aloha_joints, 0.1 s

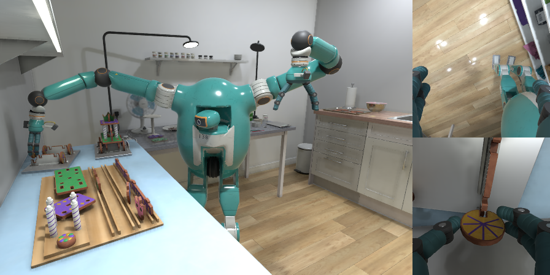R joints 85 117 -114 63 121 -59 -73, 221 -811 84, 8 -18 -98, 88 48 -2, 47, tips 0 -33 145, 12 27 145, -12 36 146. L joints 139 99 -99 121 -57 100 -41, 316 314 299, 0 0 -100, 0 -100 0, 126, tips 0 75 145, 12 -74 147, -12 -74 147. Torso joints 475. Base. Camera 1250 3 414, -97 -3 -25, -3 100 0
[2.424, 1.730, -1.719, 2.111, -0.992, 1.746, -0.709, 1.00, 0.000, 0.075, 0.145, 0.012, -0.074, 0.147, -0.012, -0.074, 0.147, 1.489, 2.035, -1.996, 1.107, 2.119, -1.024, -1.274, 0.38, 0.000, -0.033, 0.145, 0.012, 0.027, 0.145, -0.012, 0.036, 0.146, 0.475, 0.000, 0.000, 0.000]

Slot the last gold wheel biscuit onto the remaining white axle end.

[2.424, 1.730, -1.720, 2.111, -0.992, 1.746, -0.709, 1.00, 0.000, 0.075, 0.145, 0.012, -0.074, 0.147, -0.012, -0.074, 0.147, 1.481, 2.036, -2.000, 1.129, 2.105, -0.998, -1.245, 0.26, 0.000, -0.026, 0.144, 0.012, 0.027, 0.145, -0.012, 0.025, 0.145, 0.475, 0.000, 0.000, 0.000]
